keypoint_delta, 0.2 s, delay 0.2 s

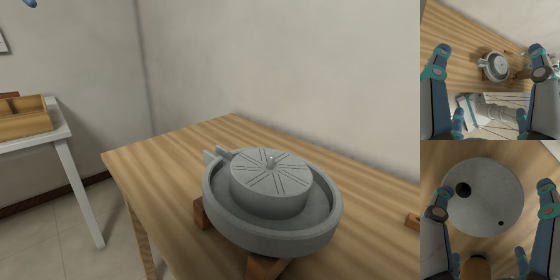R 525 242 -110, 0 100 1, -87 0 -49, 125, tips 0 -70 123, 82 0 118, 0 68 123, -82 0 118. L -279 -111 436, 81 58 7, 57 -82 10, 126, tips 0 73 123, 73 0 123, 0 -73 123, -73 0 123. Base. Head 28 28. Camera 344, 0 47 88, 100 0 0

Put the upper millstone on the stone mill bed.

R493528490495500498505500504t500500499i500500500m500495501r500500500 Lt500500500i501500500m500500500r500500500 B500500500 E499500
